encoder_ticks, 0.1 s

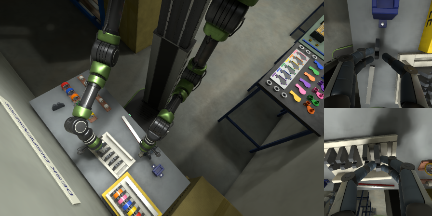R joints -15 36 42 41 -68 106, 630 9 936, -10 3 -99, -20 -98 -1, 7, tips 0 -12 145, 12 12 146, -12 12 146. L joints 1 -5 97 8 -52 154, 512 241 928, 5 15 -99, 95 -32 0, 17, tips 0 18 145, 12 -17 146, -12 -17 147. Torso joints 806. Base. Camera 740 271 1916, -45 -10 -89, -51 84 17
1872,2457,2527,2520,1273,3258,7,0,-12,145,12,12,146,-12,12,146,2062,1996,3154,2134,1452,3801,17,0,18,145,12,-17,146,-12,-17,147,806,0,0,2048

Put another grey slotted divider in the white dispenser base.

1873,2454,2532,2519,1271,3259,0,0,-5,142,12,5,143,-12,6,143,2062,1996,3154,2134,1452,3801,17,0,17,145,12,-16,146,-12,-17,146,806,0,0,2048
